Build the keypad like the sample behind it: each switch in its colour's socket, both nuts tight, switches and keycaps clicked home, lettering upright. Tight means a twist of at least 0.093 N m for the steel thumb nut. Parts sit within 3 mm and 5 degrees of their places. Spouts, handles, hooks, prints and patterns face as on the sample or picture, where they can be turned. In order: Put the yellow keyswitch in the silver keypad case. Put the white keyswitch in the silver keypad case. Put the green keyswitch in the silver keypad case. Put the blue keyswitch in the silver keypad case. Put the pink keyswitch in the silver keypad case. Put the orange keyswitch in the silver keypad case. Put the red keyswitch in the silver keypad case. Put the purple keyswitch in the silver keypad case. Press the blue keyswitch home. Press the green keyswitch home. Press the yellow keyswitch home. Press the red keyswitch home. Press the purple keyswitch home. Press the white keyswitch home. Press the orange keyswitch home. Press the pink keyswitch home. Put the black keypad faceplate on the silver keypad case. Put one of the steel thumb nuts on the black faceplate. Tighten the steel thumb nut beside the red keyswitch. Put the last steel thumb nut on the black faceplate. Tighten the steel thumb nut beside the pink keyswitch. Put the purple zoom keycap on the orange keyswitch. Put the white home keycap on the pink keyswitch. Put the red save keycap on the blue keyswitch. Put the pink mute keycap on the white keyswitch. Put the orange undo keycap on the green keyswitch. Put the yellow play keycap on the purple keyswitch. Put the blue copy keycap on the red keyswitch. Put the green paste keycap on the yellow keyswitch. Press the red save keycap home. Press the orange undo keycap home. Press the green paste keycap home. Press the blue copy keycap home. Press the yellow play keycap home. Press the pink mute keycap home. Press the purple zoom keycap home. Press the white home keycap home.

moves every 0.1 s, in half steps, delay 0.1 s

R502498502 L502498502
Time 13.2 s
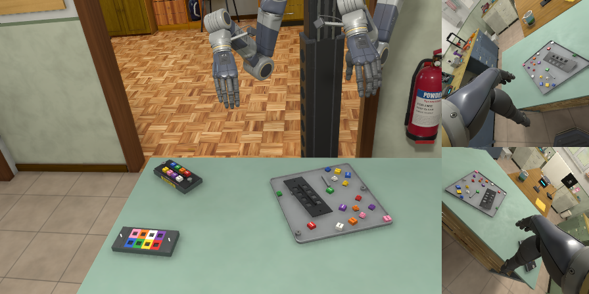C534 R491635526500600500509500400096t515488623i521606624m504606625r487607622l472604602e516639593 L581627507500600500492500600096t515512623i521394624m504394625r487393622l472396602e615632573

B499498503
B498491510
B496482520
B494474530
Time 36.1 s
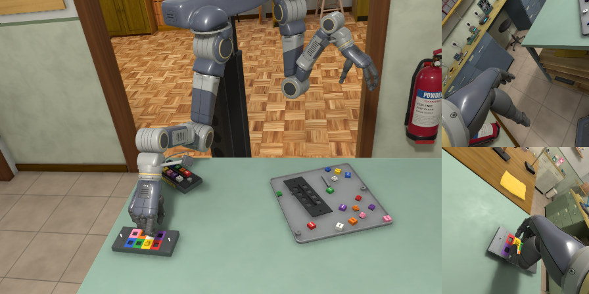C534 R439677431498600499481498402009t517530606i518564608m507543574r490540566l478539560e460668522 L602658569500600500427500568096t515512623i521394624m504394625r487393622l472396602e553673610

R613498542502480500500
R611500543500480500500
R611500543500480498500
R611498543502482498500e522508533
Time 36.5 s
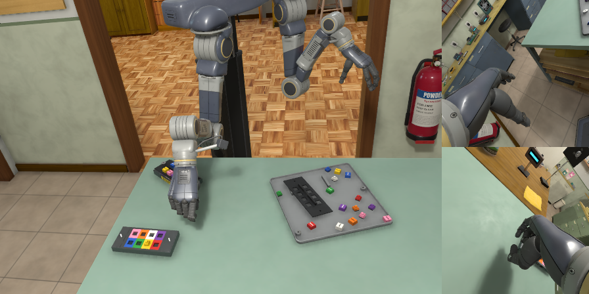C534 R464677440499600499495499400009t517530606i518564608m507543574r490540566l478539560e469671530 L602658569500600500427500569096t515512623i521394624m504394625r487393622l472396602e553673610

R613498542502482498500e516506529
R611500543500480500500
R611500543500480500500
R611498543502482498500
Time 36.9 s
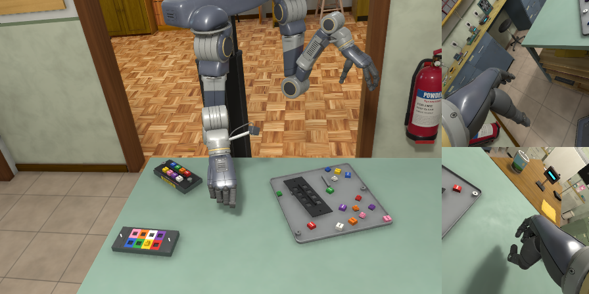C534 R489677450499600499510499401009t517530606i518564608m507543574r490540566l478539560e473673536 L602658569500600500427500569096t515512623i521394624m504394625r487393622l472396602e553673610

R611498543502482498500
R611498541500480500500
R611500541500480500500
R609500543500482498500
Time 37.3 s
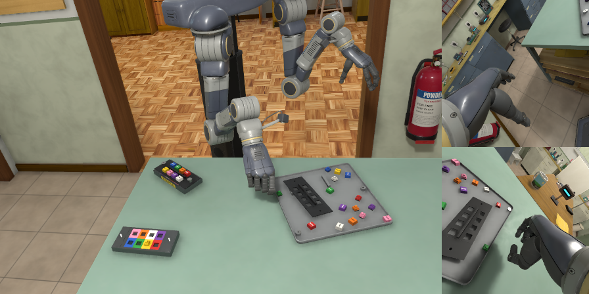C534 R514677459499600499524499403009t517530606i518564608m507543574r490540566l478539560e474673535 L602658569500600500427500569096t515512623i521394624m504394625r487393622l472396602e553673610

R609500543502482498500
R611498543502480500500e504490444
R611500541500480500500e510486437
R609504541500482498500e522486440
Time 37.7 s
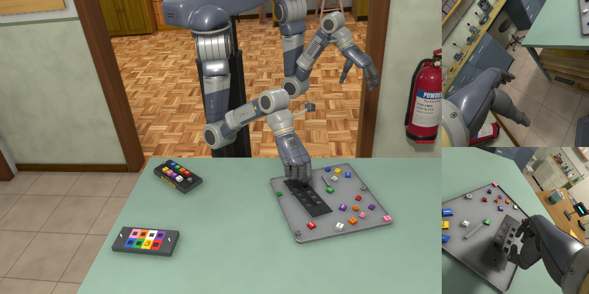C534 R539677468499600500538500408009t517530606i518564608m507543574r490540566l478539560e476671524 L602658569500600500427500569096t515512623i521394624m504394625r487393622l472396602e553672610

R601518539500482498500e527488456
R582538532500486498500
R554542520500490498500
R523532510
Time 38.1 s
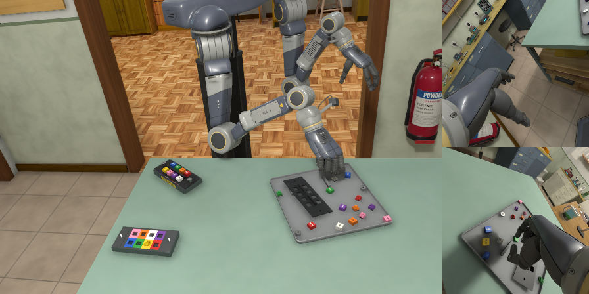C534 R560683476499600500549500413009t517530606i518564608m507543574r490540566l478539560e480669519 L602658569500600500427500569096t515512623i521394624m504394625r487393622l472396602e553673610

R504518504
R498508502
hold
hold
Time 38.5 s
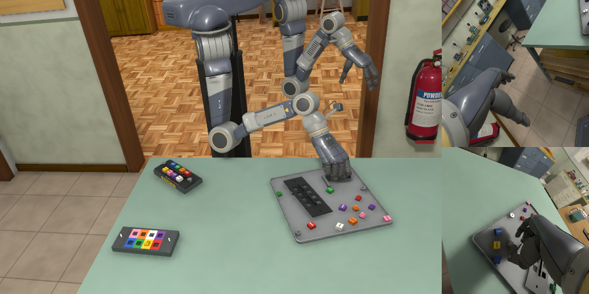C534 R561687477500600500550500413009t517530606i518564608m507543574r490540566l478539560e480669520 L602658569500600500427500569096t515512623i521394624m504394625r487393622l472396602e553673610

hold
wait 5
R498500502
R496502502500498500500
R496508502
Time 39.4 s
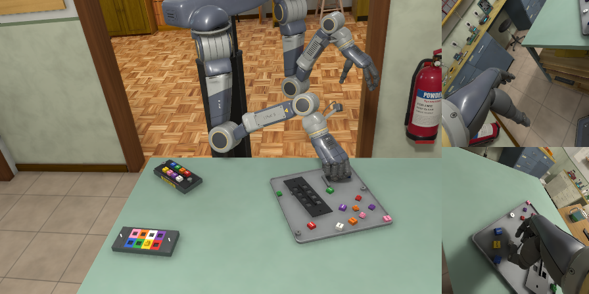C534 R561687477500600500550500414009t517530606i518564608m507543574r490540566l478539560e480670521 L602658569500600500427500569096t515512623i521394624m504394625r487393622l472396602e553673610

R498514502
R498518502
R498520502
R498520500
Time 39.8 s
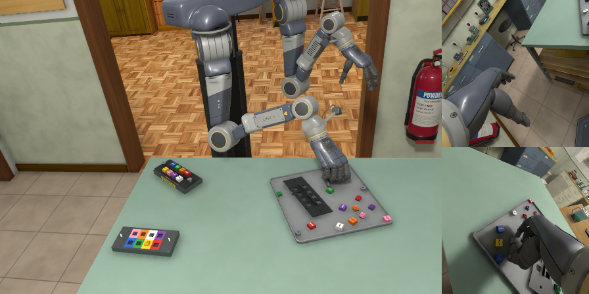C534 R561691477500600500551500414009t517530606i518564608m507543574r490540566l478539560e479670524 L602658569500600500427500569096t515512623i521394624m504394625r487393622l472396602e553673610

R498516500
R498510502
R500506502
hold
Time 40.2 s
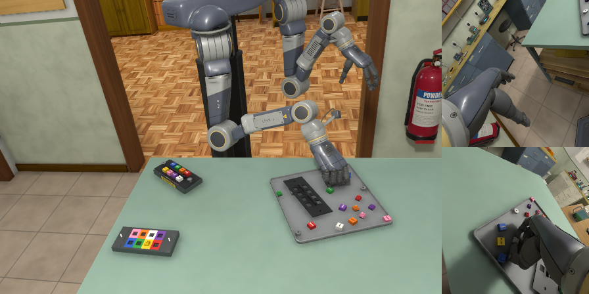C534 R561693477500600499551499414009t517530606i518564607m507543574r490540566l478539560e478671525 L602658569500600500427500569096t515512623i521394624m504394625r487393622l472396602e553673610

Ri499501501
hold
Ri499502501
hold
R498504502
R498500502t501499501i499502502
R498496502
R500490502i499502502
R500490500
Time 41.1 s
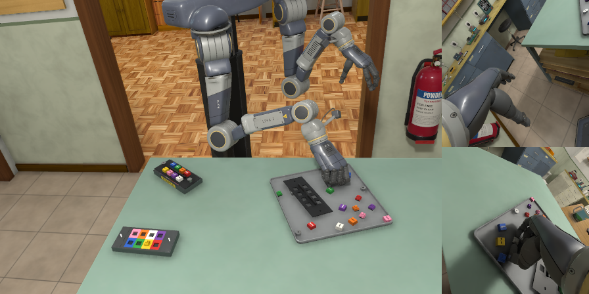C534 R561693477500600500551500414010t518529607i517565608m507543574r490540566l478539560e479671524 L602658569500600500427500569096t515512623i521394624m504394625r487393622l472396602e553673610

Ri500500499
Ri500499499
hold
Rt499501500
hold
Rt500504500i501495500
Rt500504500
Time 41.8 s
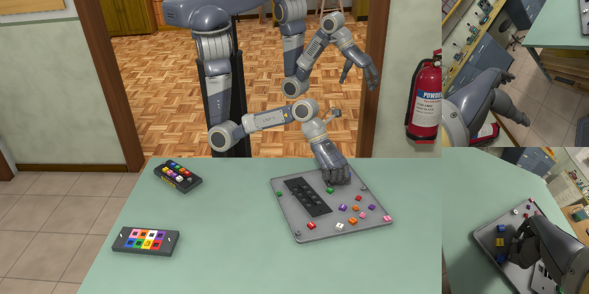C534 R561692477500600500551500414009t517530607i518564608m507543574r490540566l478539560e479671524 L602658569500600500427500569096t515512623i521394624m504394625r487393622l472396602e553673610

Ri501495500
Rt500503500i501495500
Ri500495500
Rt500499499i500499499
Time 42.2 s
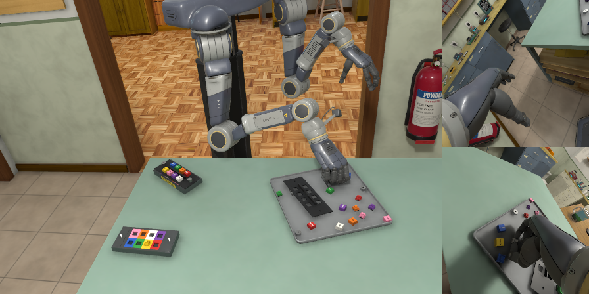C534 R561692477500600500551500414003t517533607i519559609m507543574r490540566l478539560e479671524 L602658569500600500427500569096t515512623i521394624m504394625r487393622l472396602e553673610

Rt500500498i500498498r500500499l501500499
Rt501503497i501496497m500500497r500500497l501500497
hold
Rt500502499i500498499m500500497r500500497
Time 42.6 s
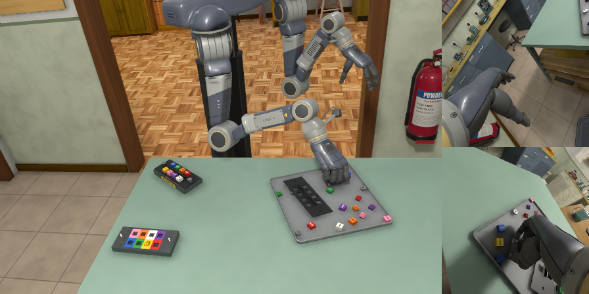C534 R561692477500600500551500414002t518533606i519558607m507543572r490540564l479539558e479671524 L602658569500600500427500569096t515512623i521394624m504394625r487393622l472396602e553673610

Rt500504498i501495498m500500497r500500497l500500498
Rt500505498i501494498m500500497l500500498
Rm500500497r500500497l501501498
R500498502t500506497i501493497m500500497r500500497l501501498
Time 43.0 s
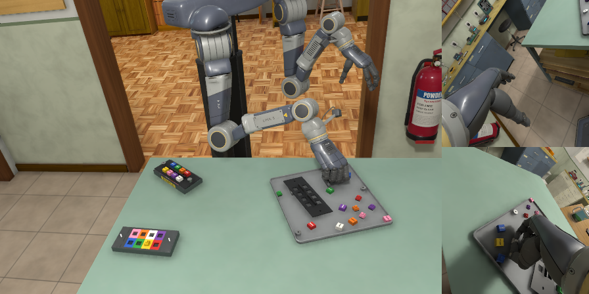C534 R561692477500600500551500414002t518533606i519558608m507543569r490540561l479539555e479671524 L602658569500600500427500569096t515512623i521394624m504394625r487393622l472396602e553673610

R498490502
R494478500m500500497r500501497l500500498
R478454494500510498500
R455436487500522498500
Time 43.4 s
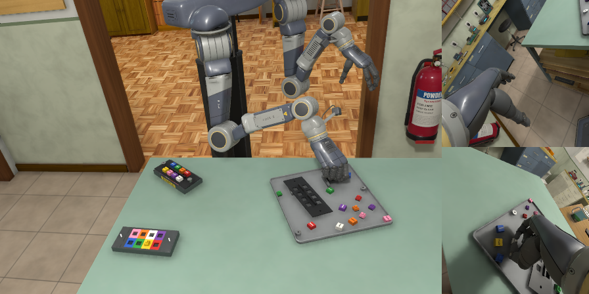C534 R560688476500600500550500413002t517533607i519558608m507543565r490541558l479540553e479670522 L602658569500600500427500569096t515512623i521394624m504394625r487393622l472396602e553673610

R422440477500538498500m500501498r499501499l500501499e490500499
R394456469498552496500e482506523
R379478466496560496500e481512545
R377494466496562496500m500501499r500501499l500501499
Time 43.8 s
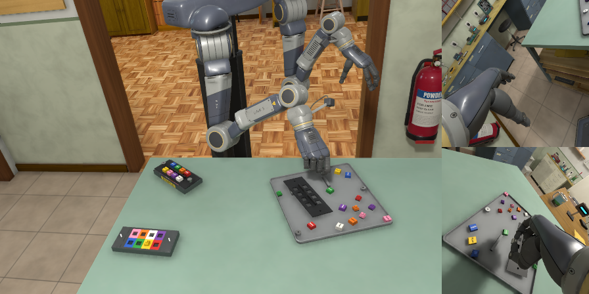C534 R541677470503600498519497402003t517533607i519558608m507544563r490541557l478541552e476671527 L602658569500600500427500569096t515512623i521394624m504394625r487393622l472396602e553673610

R377500464496562496500
R377500464496560498500
R375500464496560498500
R375500464494562498500
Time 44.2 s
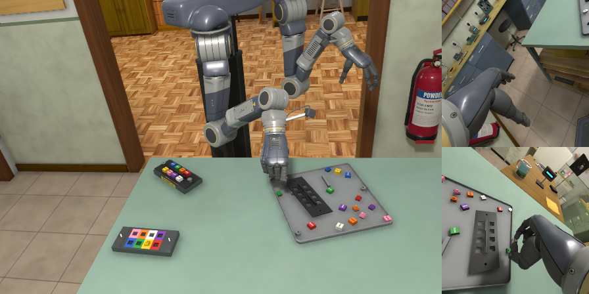C534 R515676462504600493473495404003t517533607i519558608m507545562r490542556l478542551e475673537 L602658569500600500427500569096t515512623i521394624m504394625r487393622l472396602e553673610

R377500464494562500500
R379500464494562502500
R379500464494562502500
R379500466494560500500
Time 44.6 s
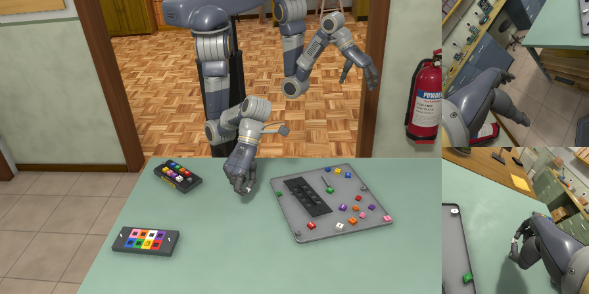C534 R487677453500599488432492427003t517533607i519557608m507545562r490542556l478542551e475673535 L602658569500600500427500569096t515512623i521394624m504394625r487393622l472396602e553673610

R379500466494560502500e481492457
R379498464494560504500
R379498464494560504500
R383500464494560502500
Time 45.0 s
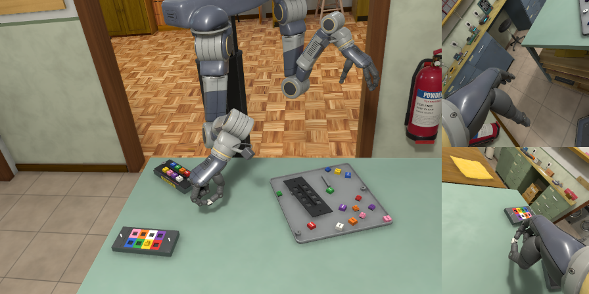C534 R460677445493599485407488466003t517533607i519557608m507545562r490542556l478542551e471670524 L602658569500600500427500569096t515512623i521394624m504394625r487393622l472396602e553673610

R383500464494560504500
R385502466494560506500
R402516471496550504500
R424530479498538504500e479476461
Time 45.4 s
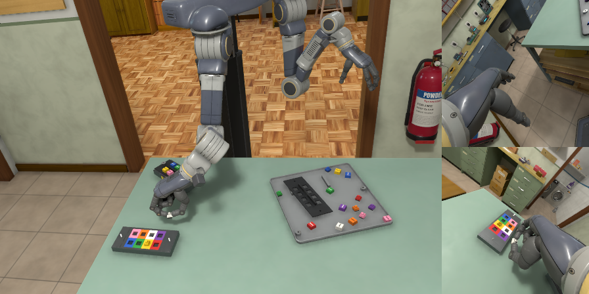C534 R434678436483598487402485512003t517533607i519557608m507545562r490542556l478542551e466664510 L602658569500600500427500569096t515512623i521394624m504394625r487393622l472396602e553673610

R459530489498522502500
R486520497
R498508502
hold
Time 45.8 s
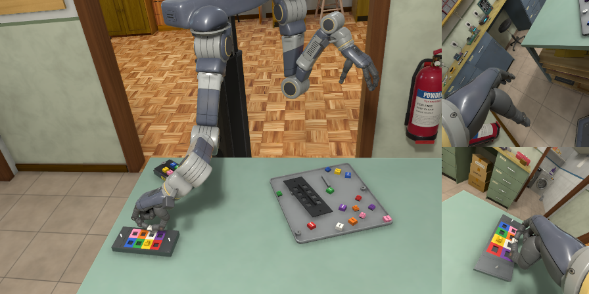C534 R426684434481598489405484525003t517533607i519557608m507545562r490542556l478542551e465662507 L602658569500600500427500569096t515512623i521394624m504394625r487393622l472396602e553673610

hold
hold
hold
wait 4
R500500502500506502500
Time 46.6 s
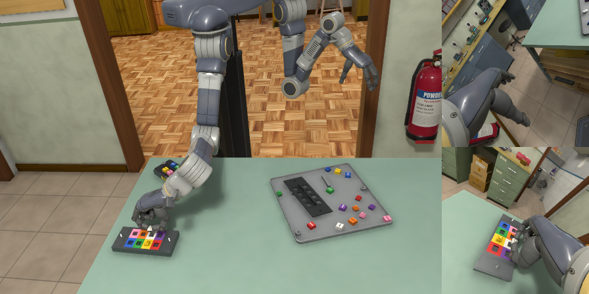C534 R426684434481598489404484525003t517533607i519557608m507545562r490542556l478542551e465662508 L602658569500600500427500569096t515512623i521394624m504394625r487393622l472396602e553673610

R500504500500510502500
R500510500502510500500
R498514502502510500500
R498514502
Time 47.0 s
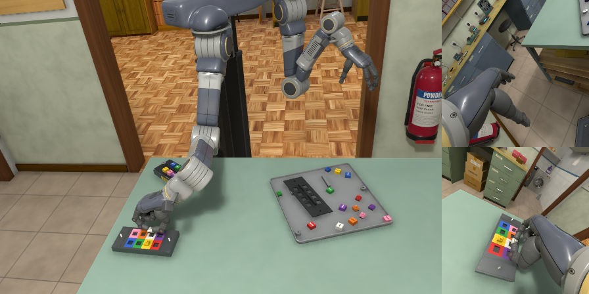C534 R426686433479597491406483531003t517533607i519557608m507545562r490542556l478542551e465661505 L602658569500600500427500569096t515512623i521394624m504394625r487393622l472396602e553673610

R500512502
R502506504
hold
R502500504502500498500
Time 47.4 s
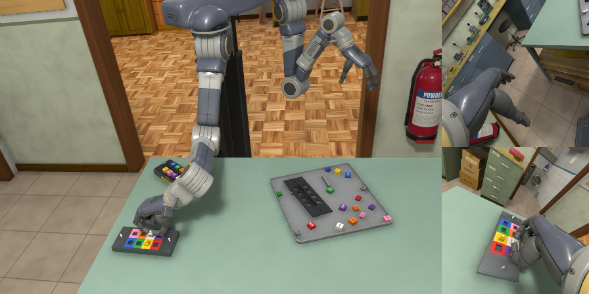C534 R426688434479597492407483533003t517534606i519558608m507545562r490542556l478542551e465661505 L602658569500600500427500569096t515512623i521394624m504394625r487393622l472396602e553673610

R502500504504500494500
R500502502509500481500
R498504500512500473500
R498504500510500475500
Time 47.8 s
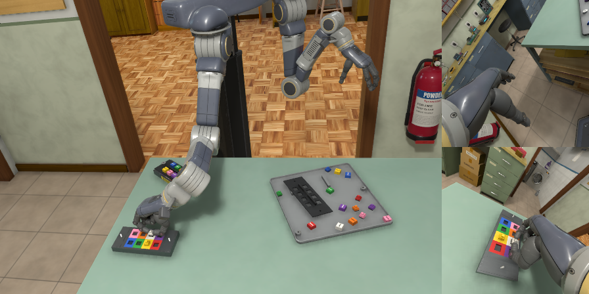C534 R426688434491600498406492532003t517534606i519558608m507545562r490542556l478542551e464659502 L602658569500600500427500569096t515512623i521394624m504394625r487393622l472396602e553673610

R500502500507500483500
R502500502503500492500t502505498r500501500
R502500502
hold
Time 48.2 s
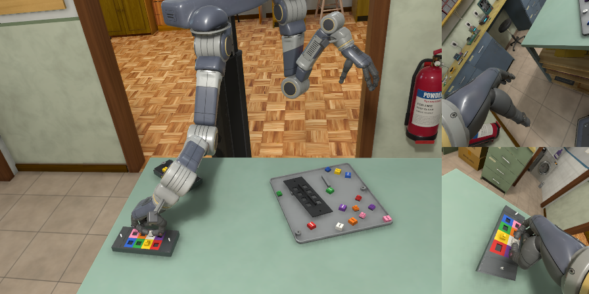C534 R426688434499600501405498532003t517534606i519558608m507545562r490543556l478542551e463657500 L602658569500600500427500569096t515512623i521394624m504394625r487393622l472396602e553673610

hold
Rt501503499i501496498
Rt499500500i500499500
Rt500498500i500502500
Rt500497500i499503500
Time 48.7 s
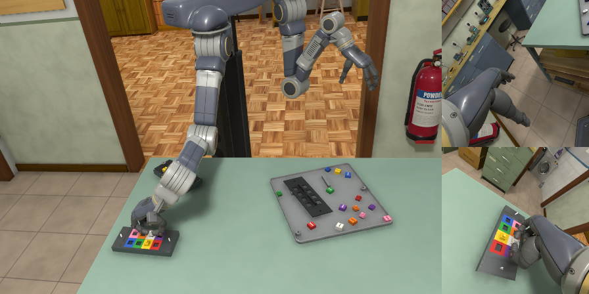C534 R426688434499600501405498532003t517534606i519558608m507545562r490543556l478542551e463657500 L602658569500600500427500569096t515512623i521394624m504394625r487393622l472396602e553673610

Rt500495501i499504500
Rt500497500i499504500
Ri500504501
R498498502500500500500i500503500m500499503r500498502l500499502
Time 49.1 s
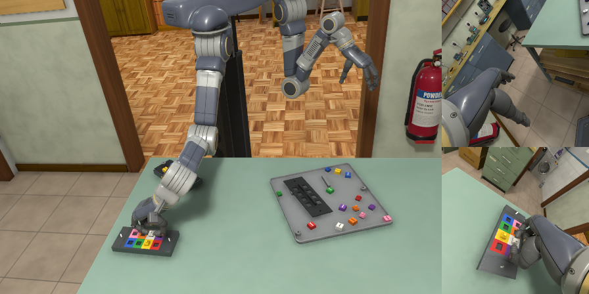C534 R427689433499600501405499532010t517529607i518562608m507545562r490543556l478542551e464657500 L602658569500600500427500568096t515512623i521394624m504394625r487393622l472396602e553673610

Rm500498507r500497504l500499503
Rm500498507r500498506
Rt501500500m500499507r500499505l501498505
Rm500500505l500499503
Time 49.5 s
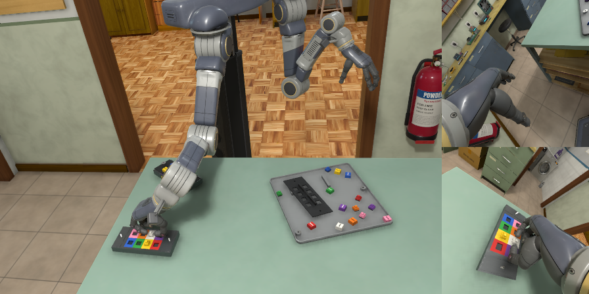C534 R426689434499600502405499532010t517529606i518565608m507543569r490540561l478541554e463657500 L602658569500600500427500569096t515512623i521394624m504394625r487393622l472396602e553673610

Rr500500502l500500503
R500492502m500501502r500500502l500500502
R500484504r500500502
R513468507500492500500r500500502
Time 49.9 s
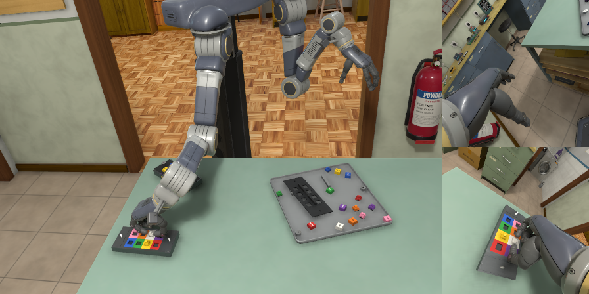C534 R426688433499600501405498532010t518529606i518565608m507543573r490540564l478540558e463657500 L602658569500600500427500569096t515512623i521394624m504394625r487393622l472396602e553673610

R531448514500480500500r500500502l501500501
R556446522500464500500
R580462531500446500500
R597480535500436500500l500499501e514540563
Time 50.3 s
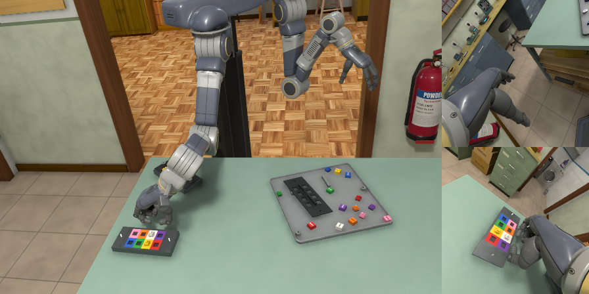C534 R435678437498600501401498511010t518529606i518565608m507544574r490540566l479540559e466662506 L602658569500600500427500569096t515512623i521394624m504394625r487393622l472396602e553673610

R601492537500432500500
R601498537500432498500
R603500535500432498500
R601500535500432498500
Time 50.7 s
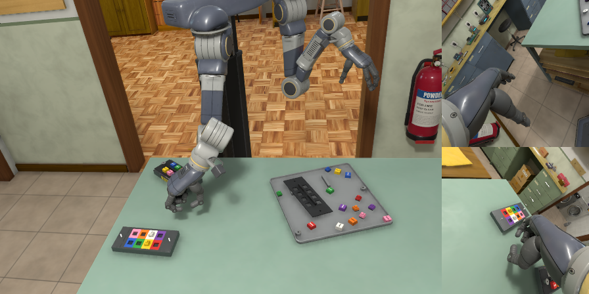C534 R458677445499600500408499460010t518529606i518565608m507544574r490540566l479539560e470669521 L602658569500600500427500569096t515512623i521394624m504394625r487393622l472396602e553673610

R601500537502432498500
R601498537502432500500
R601498535500432500500
R601500535500434498500
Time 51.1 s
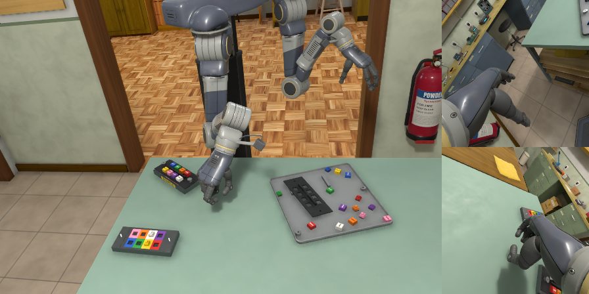C534 R481676453498600500441499419010t518529606i518565608m507544574r490540566l479539560e474673534 L602658569500600500427500569096t515512623i521394624m504394625r487393622l472396602e553673610

R599500537500434498500
R599502537500432498500
R601504535502432498500
R590518532502438498500
